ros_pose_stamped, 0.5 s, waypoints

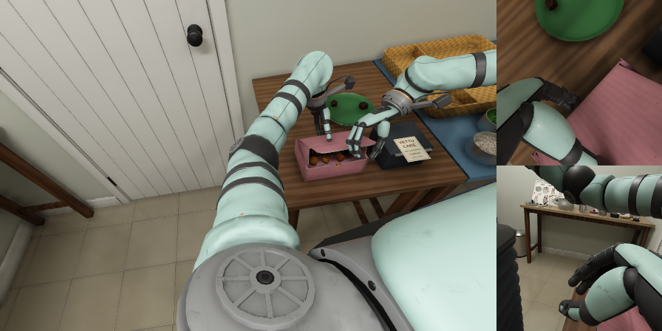R 316 -95 161, -57 35 -74, 34 93 17, 17, tips 13 24 104, 18 54 105, 4 54 105. L 460 -85 87, -66 -1 -75, -72 28 63, 81, tips 13 9 104, 18 -87 105, 3 -88 105. Base. Camera 50 226 614, 59 -11 -80, -30 -95 -9
right_pose: {position: {x: 0.3157, y: -0.0954, z: 0.1607}, orientation: {x: -0.132, y: -0.924, z: -0.141, w: 0.329}}
right_gripper: {position: 0.0174}
right_thumb: {thumb_x: 0.0126, thumb_y: 0.0244, thumb_z: 0.1041}
right_index: {index_x: 0.0179, index_y: 0.0545, index_z: 0.1051}
right_middle: {middle_x: 0.0036, middle_y: 0.0542, middle_z: 0.1048}
left_pose: {position: {x: 0.4596, y: -0.0853, z: 0.0866}, orientation: {x: 0.562, y: -0.749, z: -0.207, w: 0.284}}
left_gripper: {position: 0.0806}
left_thumb: {thumb_x: 0.0129, thumb_y: 0.0093, thumb_z: 0.1036}
left_index: {index_x: 0.0179, index_y: -0.0870, index_z: 0.1050}
left_middle: {middle_x: 0.0032, middle_y: -0.0876, middle_z: 0.1049}
base: {forward: 0.0000, left: 0.0000, turn_left: 0.000}

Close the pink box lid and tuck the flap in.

right_pose: {position: {x: 0.3179, y: -0.0962, z: 0.1448}, orientation: {x: -0.132, y: -0.930, z: -0.140, w: 0.313}}
right_gripper: {position: 0.0176}
right_thumb: {thumb_x: 0.0122, thumb_y: 0.0247, thumb_z: 0.1042}
left_pose: {position: {x: 0.4596, y: -0.0853, z: 0.0863}, orientation: {x: 0.562, y: -0.749, z: -0.206, w: 0.284}}
left_thumb: {thumb_x: 0.0129, thumb_y: 0.0081, thumb_z: 0.1037}
left_index: {index_x: 0.0179, index_y: -0.0874, index_z: 0.1048}
left_middle: {middle_x: 0.0033, middle_y: -0.0870, middle_z: 0.1053}
base: {forward: 0.0000, left: 0.0001, turn_left: 0.000}
